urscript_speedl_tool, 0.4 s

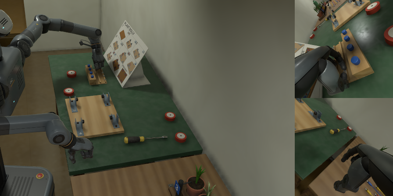R -175 1079 1042, 1 100 0, 86 0 51, 37, tips 17 9 123, 27 83 125, 6 44 75, -13 40 66. L -223 1204 1970, 0 100 1, -44 -1 90, 0, tips 17 -33 107, 25 -55 109, 6 -44 66, -13 -41 59. Base. Camera 2022, 5 58 81, 100 -9 0

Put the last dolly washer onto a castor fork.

speedl(in_tool([0.000, 0.000, 0.000, 0.00, 0.00, 0.00]), a=5) # right
rq_move(155) # right
set_thumb([0.000, 0.000, 0.000]) # right
set_index([0.000, 0.000, 0.000]) # right
set_middle([0.000, 0.000, 0.000]) # right
set_ring([0.000, 0.000, 0.000]) # right
speedl(in_tool([-0.001, 0.000, -0.082, 0.00, 0.00, 0.00]), a=5) # left
rq_move(255) # left
set_thumb([0.000, 0.000, 0.000]) # left
set_index([0.000, 0.000, 0.000]) # left
set_middle([0.000, 0.000, -0.003]) # left
set_ring([0.000, -0.002, -0.002]) # left
set_base([0.000, 0.000, 0.000])
